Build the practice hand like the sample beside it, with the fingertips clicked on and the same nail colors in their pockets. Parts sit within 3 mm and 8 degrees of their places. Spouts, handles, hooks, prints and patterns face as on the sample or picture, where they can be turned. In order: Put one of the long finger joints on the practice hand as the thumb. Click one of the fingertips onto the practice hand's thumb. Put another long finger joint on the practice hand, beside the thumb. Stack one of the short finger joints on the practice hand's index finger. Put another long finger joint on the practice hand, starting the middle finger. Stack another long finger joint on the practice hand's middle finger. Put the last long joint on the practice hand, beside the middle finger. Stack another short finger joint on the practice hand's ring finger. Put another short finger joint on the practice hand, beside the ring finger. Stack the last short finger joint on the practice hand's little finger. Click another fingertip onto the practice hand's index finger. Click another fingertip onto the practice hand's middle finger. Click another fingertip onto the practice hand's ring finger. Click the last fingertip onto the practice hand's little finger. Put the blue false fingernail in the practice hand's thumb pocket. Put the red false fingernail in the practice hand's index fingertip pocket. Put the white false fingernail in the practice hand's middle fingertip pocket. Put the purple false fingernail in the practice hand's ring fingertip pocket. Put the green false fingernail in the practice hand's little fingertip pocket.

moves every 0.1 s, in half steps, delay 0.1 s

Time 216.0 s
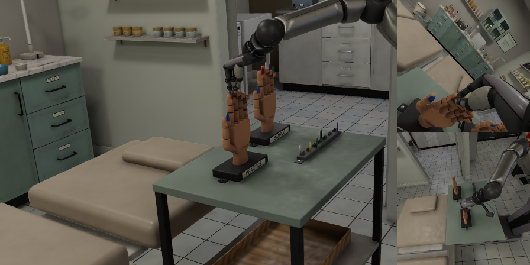C518 R516587603489599508428486568000t513534605i514546606m505538553r492536547e612538601

R506464501t500494499i499509500m500500501r500500501
R525458507t500492499i499509498m500499504r500499504
R546466516499500498500t500494500i499506499m500499506r500498505
R574494528498500497500t500497501i499502500m500499503r500498506e568492537
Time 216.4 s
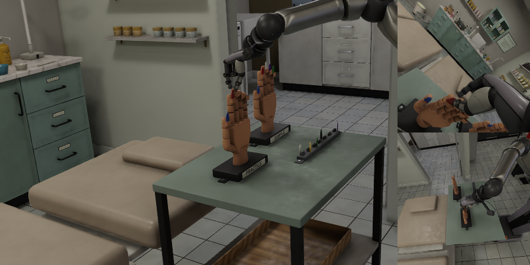C518 R517584603489599508428486568002t513530604i514550606m505538554r492536547e613536601

R593526537496500495500m500498504e582502549
R602554540496500495500m500499503r500500503e589512555
R601568538495500494500m500500504r500500502e586518551
R595578535495500494500m500500502e578526547
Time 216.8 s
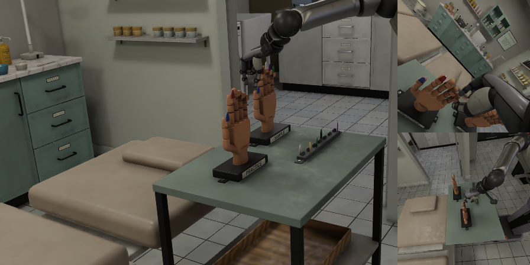C518 R531585610490599506428489569007t513525605i513554606m505536560r492534554e626536608

R591584533495500494500m500501502e573532543
R585590532497500492500e566536541
R581594530497498492500
R577600528497498492500
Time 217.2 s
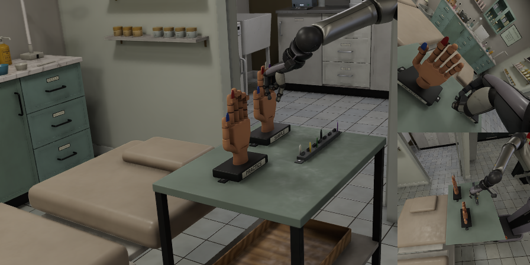C518 R548599616494600504428493569007t513525605i513554606m505536562r492534555e640541616

R570604526495500494500
R562610522495500494500
R553612519495500494500e525554529
R538606512
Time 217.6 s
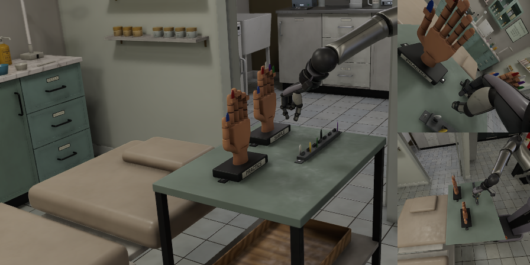C518 R560617621498600501427497568007t513525605i513553606m505537563r492534555e648549621

R523596508
R510576503
R503556500
R500532497
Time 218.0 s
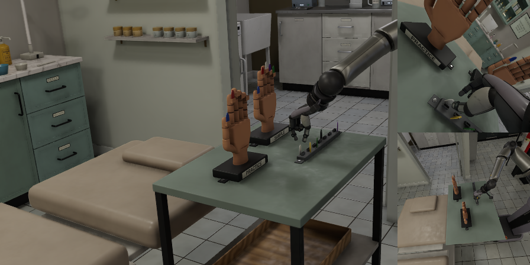C518 R566634623500600500427500568007t513525605i513553606m505537563r492534555e648556625

hold
hold
hold
R499498498
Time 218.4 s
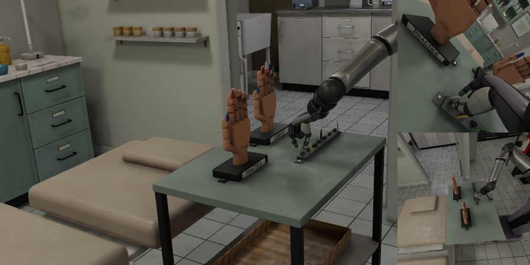C518 R566639623500600500427500568007t513525605i513553606m505537563r492534555e647558626

hold
hold
R497498500
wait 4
R499500496t500507500i501494500
R499502496
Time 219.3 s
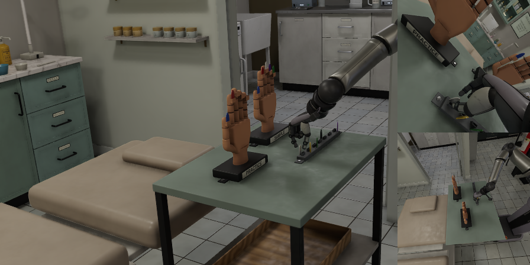C518 R565639623500600500427500568007t513525605i513553606m505537563r492534555e646558626

Rt500507500i501494500
Rt500507500i500494500
Rt500506499i500494499
Ri500496499
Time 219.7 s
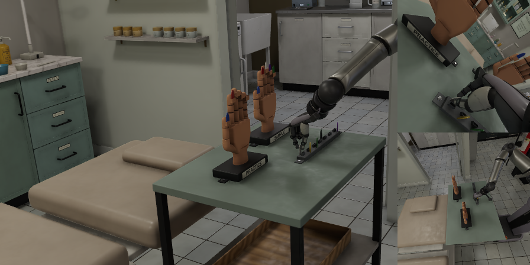C518 R565639623500600500427500568000t513533605i514547606m505537563r492534555e646558626

Rt500508497i501492497m500500498r500500499
R499496498t501512496i502489496m500500497r500500497
R499476498
R499450498t501511496i502489496m500500497
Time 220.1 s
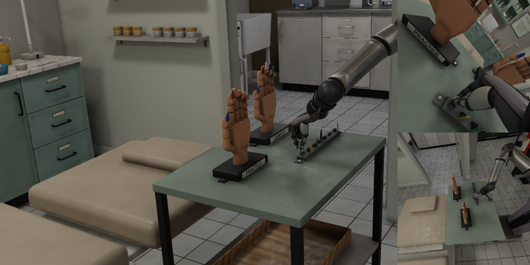C518 R565639623500600500427500568000t513535605i514545606m505537561r492534554e646558626

R492416496m500500497r500500498
R481392491503502500500r500500498
R465376486e499450474
R449374480504504502500m500500497r500500498e483450473
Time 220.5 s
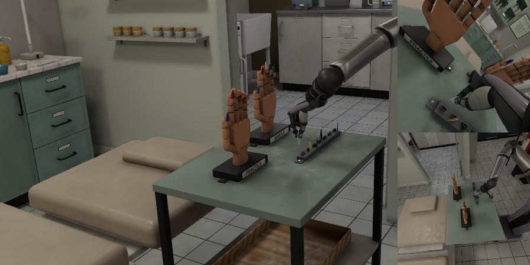C518 R564627623499600500427499569000t513535605i514545606m505537558r492534551e649553624

R436376477502504503500
R429382473504504505500
R422386470504502505500m500500498r500501498
R416390469506502505500
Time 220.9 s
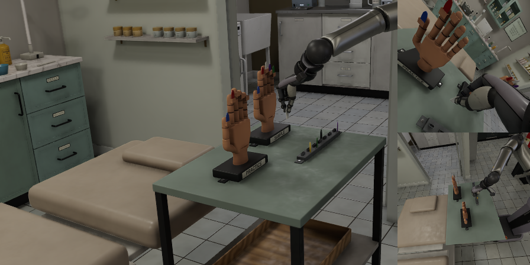C518 R554606620498600502429497570000t513535605i514545606m505537555r492534549e644544618

R411394468505504506500
R407400466504504505500e423470454
R402406462504504505500m500501499r500501499e414480453
R399416462505502504500
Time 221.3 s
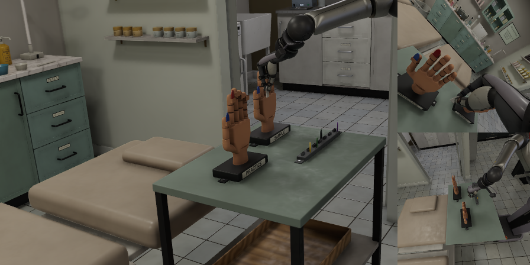C518 R539588615495600505430493571000t513536605i514545606m505537554r492535548e632536610

R404436463
R416458469502502503500
R445492478
R470518489
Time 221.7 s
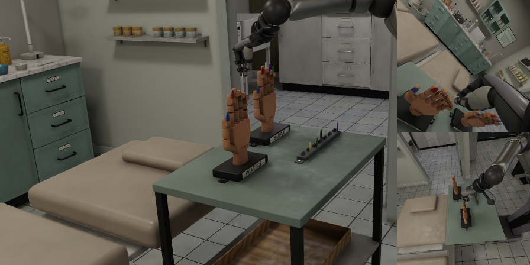C518 R525576609494600507431491572000t513536605i514545606m505538553r492536547e617535601

R492524496501500502500
hold
R502504499
hold
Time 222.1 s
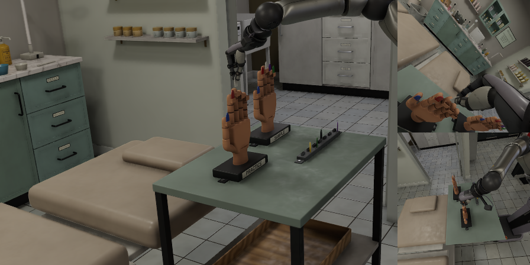C518 R519578608493599507432490573000t513536605i514545606m505538553r492536547e614536600

hold
R500502497
R500506497498498501500
R500510497
R502512499498498504500
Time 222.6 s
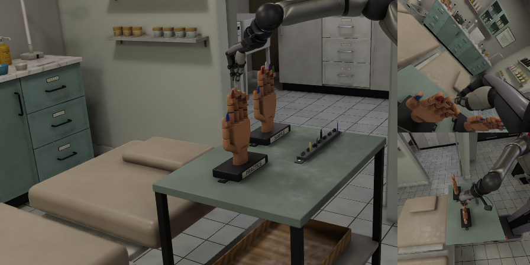C518 R519579607493599507432490572000t513536605i514545606m505538553r492536547e614536600

R503514498
R502514496
R502512496498500501500
R500514497t502510496
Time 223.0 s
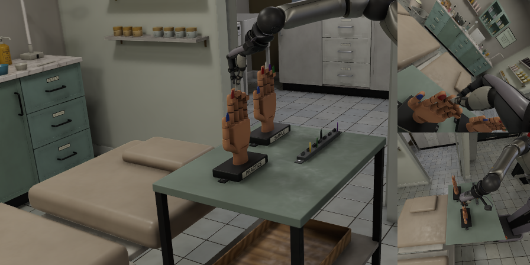C518 R519581607491599506431489572000t513536605i514545606m505538553r492536547e615536601

R500514497
R499514498e497508507
R499516498
R499516498
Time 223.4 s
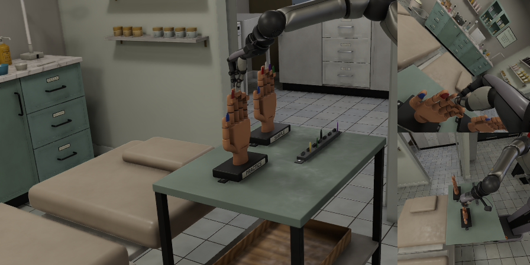C518 R519583607490599505431489572000t513536604i514545606m505538553r492536547e615536602

R499518498
R499520498
R499500498
hold
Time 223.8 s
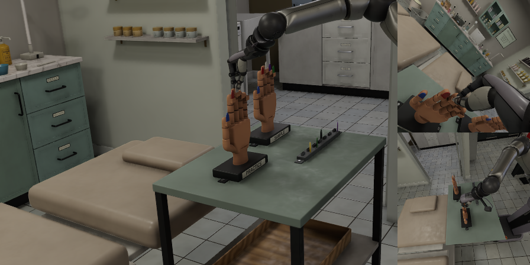C518 R519584607489599506431489572000t513535604i514545606m505538553r492536547e614537602

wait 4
R499498498t501506498i501493498
Rt500501500i500499500
Rt500499500i500501500
R500494497t500498500i500502500
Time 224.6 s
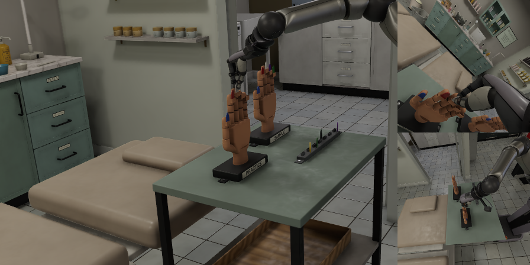C518 R519584607491599505431490572000t513534605i514545606m505538553r492536547e614537602

R503480500t500497499i500504499
R511466505500498500500t500494499i499506499m500500501r500499501
R536464523499496498500t500493500i499507500m500501503r500499504
R563474543499492498500i499505500m500499504r500498506
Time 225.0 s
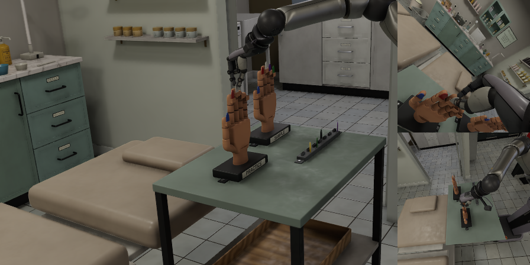C518 R520582608491599505431490572000t513531604i514549605m505538553r492536547e615536602

R590492563498490497500m500499506r500499506e591506555
R604508573499488496500m500499504r500499505e606520564
R609522577498486494500m500500502r500500503
R609530577498482494500m500500502
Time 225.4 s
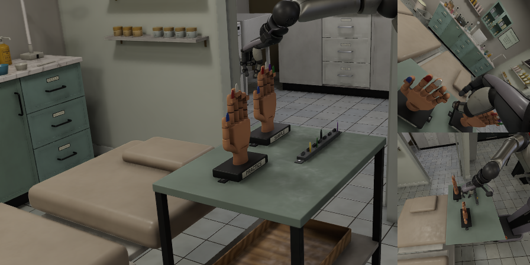C518 R533579617492600504427491568007t513526605i513554605m505537558r492534554e629537610

R608536575497482492500
R607542573497482492500
R605546574497482492500m500500502e601570538
R603548574497484492500e597578531
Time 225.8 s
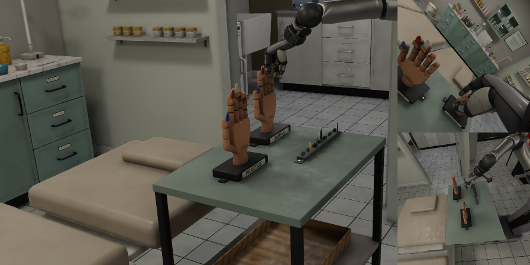C518 R552585631495600502420495560007t513526605i513554605m506537560r492534555e648544619

R601552572498484494500
R601556572498486494500m500500501
R602558570499490496500
R599562569500494497500
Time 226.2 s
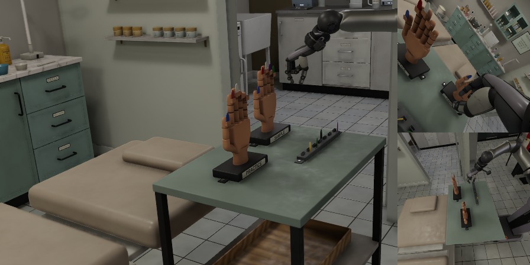C518 R570594644498600500415499552007t513526605i513554605m506537562r492534555e665558623

R598566568
R595570567
R591578565
R587584563
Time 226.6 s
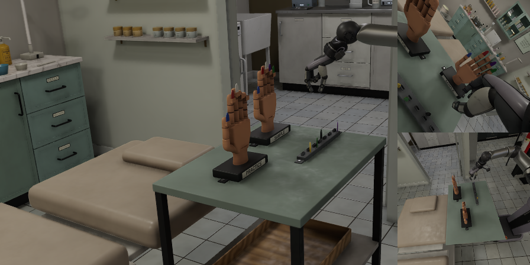C518 R587606657499600500413499550007t513526605i513554605m506537562r492534555e678574623

R581592558
R573598551
R554602537
R538598525
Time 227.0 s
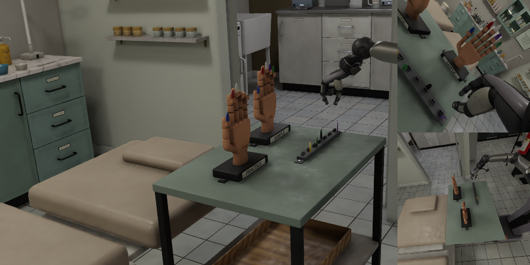C518 R602621667499600500413499550007t513526605i513554605m506537562r492534555e685589619

R518582512
R508562504
R500536500
hold
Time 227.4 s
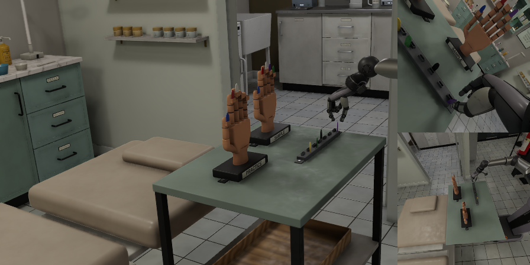C518 R607636671500600500413500550007t513526605i513554605m506537562r492534555e688594617

hold
hold
hold
R499500498t500505500i500495500
R499502498
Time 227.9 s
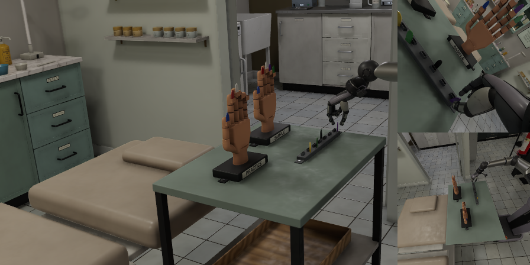C518 R607639671500600500413500550007t513526605i513554605m506537562r492534555e687594617

Rt500505500
Rt500505500i501495500
Rt500505500i501495500
Rt500505500i501495500
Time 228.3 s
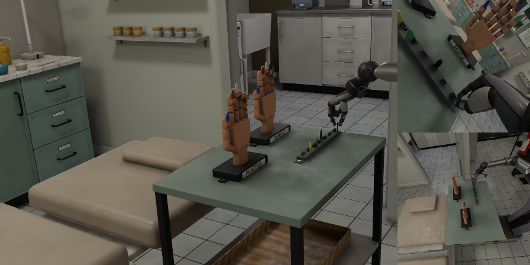C518 R606639671500600500413500550000t513532605i513548606m506537562r492534555e687594617

Rt500503500i500496500
R499494498t500505498i500495498m500500499
R500478500t501509496i502491496m500500497r500500498
R498454497t501510496i502490496
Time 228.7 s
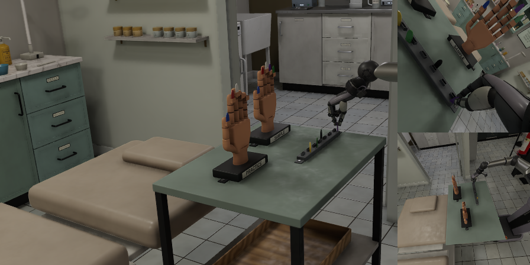C518 R607639671500600500413500550000t513534605i514545606m506537562r492534555e687594617

R489424491500502500500t501511496i502490496m500500497r500500497
R474400481m500500497
R456390470500504500500r500500498
R441390459501506502500m500500497r500500498
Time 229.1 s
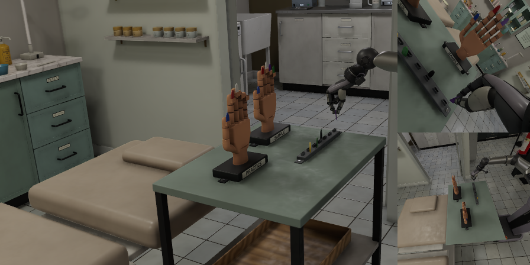C518 R604626669500600500414500551000t513535604i515545605m506537558r492534552e687592618

R428400448501508502500
R421408441501508502500m500500498r500500498
R414414439502508503500m500500498r500500498
R409420435502508503500
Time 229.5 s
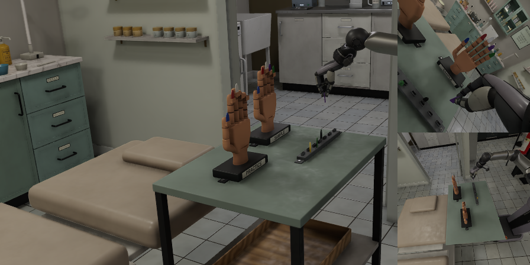C518 R594610662499600501416498554000t513535604i515545605m506537555r492534550e682581621

R408426433501510504500
R405430430501510504500t502510497m500501498r500501499
R403434430501510504500
R401438431502510503500
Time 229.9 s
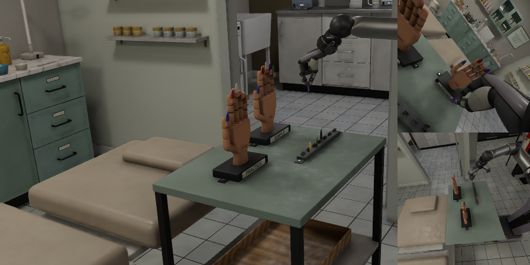C518 R576596650497600502420496559000t513535604i515545605m506538553r492534549e672565623

R400442429502510503500r500501499e412420487
R399444428502510503500e408428482
R399446428502510503500
R397450426502510503500
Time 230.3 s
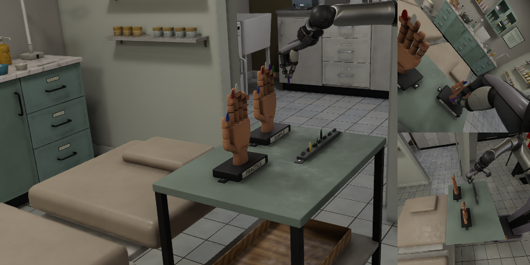C518 R559586638495600504423494564000t513535605i515545605m506538552r492535548e657550621

R396454424502508503500
R395458423502508503500e397456456
R393464424502508503500e395466453
R395472426502506503500e394476448
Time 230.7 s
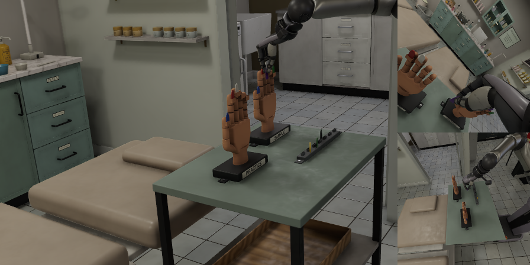C518 R543579627494600505427493567000t513535605i515545605m506538552r492536547e639539615

R404490431502506503500e405486450
R421506441e421498458
R449524460
R475534479
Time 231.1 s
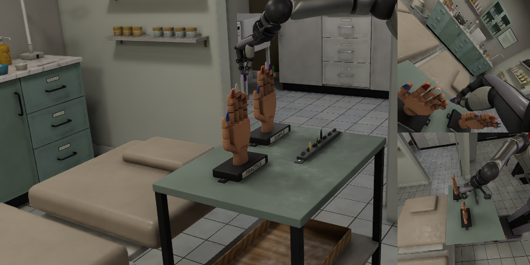C518 R526576615493600506429491570000t513535605i515545605m506538552r492536547e622536606

R493528493
R499516498
hold
hold
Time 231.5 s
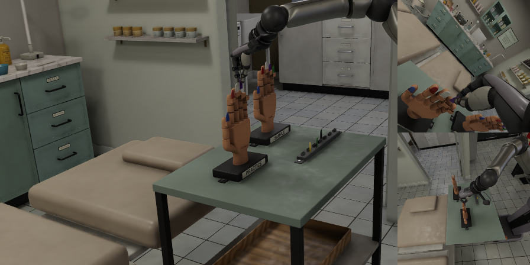C518 R523581613493600506429490570000t513535605i515545605m506538552r492536547e618537605

hold
hold
hold
R502498496
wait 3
